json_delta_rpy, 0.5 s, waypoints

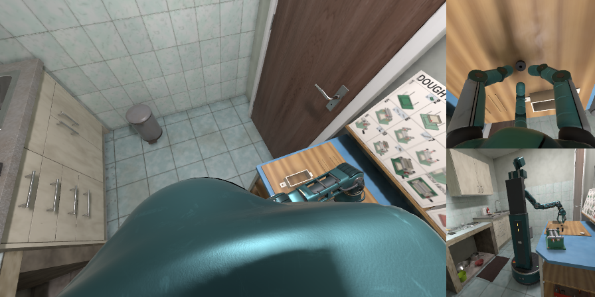R 71 -516 67, 0 0 -100, 71 71 0, 31, tips 0 -24 152, 21 12 152, -20 12 152. Base. Camera 91 -22 812, 45 -16 -88, -34 -94 0

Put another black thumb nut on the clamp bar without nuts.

{"arm": {"position": {"x": 0.2, "y": 0.7, "z": -43.3}, "rotation": {"roll": 0.1, "pitch": 0.0, "yaw": 0.0}, "thumb": {"thumb_x": 0.0, "thumb_y": -0.1, "thumb_z": 0.0}, "index": {"index_x": -0.4, "index_y": -0.4, "index_z": 0.2}, "middle": {"middle_x": 0.1, "middle_y": -0.5, "middle_z": 0.0}}}
